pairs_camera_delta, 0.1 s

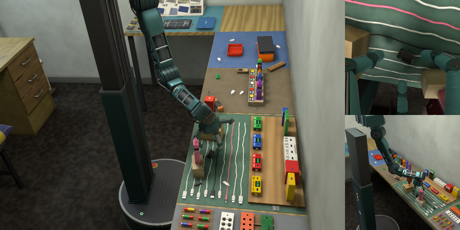R 173 130 1589, 10 79 61, -47 58 -67, 73, tips 0 -45 152, 39 22 152, -39 22 152. Base. Camera 1148, -10 -79 -61

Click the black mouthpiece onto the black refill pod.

position x=+0 y=+3 z=+2 rotation rx=+0.0 ry=+0.2 rz=+0.2 grip=-2 thumb thumb_x=+0 thumb_y=+2 thumb_z=+0 index index_x=-2 index_y=-1 index_z=+0 middle middle_x=+2 middle_y=-1 middle_z=+0 | base forward=+0 left=+0 turn_left=+0.0
